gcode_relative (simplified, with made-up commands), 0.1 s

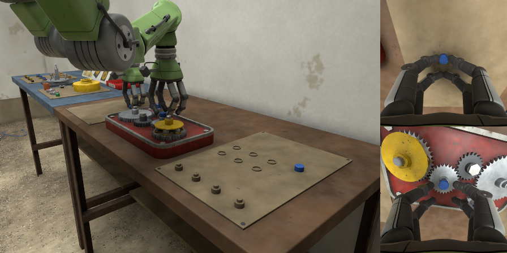R 433 49 857, 0 0 -100, -21 98 0, 35, tips 18 -26 146, 18 26 147, -18 25 146, -18 -25 146. L 497 378 800, 0 0 -100, 0 100 0, 14, tips 18 15 146, 18 -15 146, -18 -7 143, -18 6 142. Base. Camera -15 -624 1082, 59 74 -32, 78 -62 -1

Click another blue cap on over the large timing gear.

T1 G91 G1 X-0.1 Y-0.4 Z0.5 A0.0 B0.0 C0.0 S35.5
T2 G91 G1 X-1.6 Y-3.2 Z6.9 A0.0 B0.0 C0.0 S0.5
